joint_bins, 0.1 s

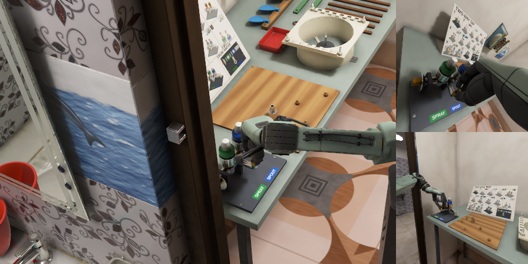R joints -105 0 107 -47 -95 72, 125 444 98, 16 7 -98, 90 39 18, 10, tips 19 41 149, 31 70 150, 9 70 150, -13 49 75. Torso joints 789. Camera -1084 283 1347, 71 18 -68, 15 -98 -10

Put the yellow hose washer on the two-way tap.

128 128 127 128 129 128 0 128 128 128 128 128 128 128 128 128 128 128 128 128
